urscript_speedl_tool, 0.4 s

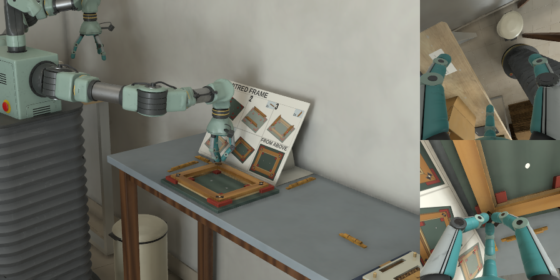R 38 760 2043, -1 100 1, -99 -1 14, 7, tips 0 -11 146, 10 6 146, -11 6 146. L -514 525 2690, 0 100 0, 73 0 -68, 142, tips 0 82 147, 71 -41 147, -71 -41 147. Base. Camera 816, 0 32 95, 100 -1 0

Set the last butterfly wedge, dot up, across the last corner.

speedl(in_tool([-0.001, -0.001, 0.003, 0.00, 0.01, -0.01]), a=5) # right
rq_move(255) # right
set_thumb([0.000, 0.000, 0.000]) # right
set_index([0.000, 0.000, 0.000]) # right
set_middle([0.000, 0.000, 0.000]) # right
speedl(in_tool([0.000, 0.000, 0.000, 0.00, 0.00, 0.00]), a=5) # left
rq_move(0) # left
set_thumb([0.000, 0.000, 0.000]) # left
set_index([0.000, 0.000, 0.000]) # left
set_middle([0.000, 0.000, 0.000]) # left
set_base([0.000, 0.000, 0.000])
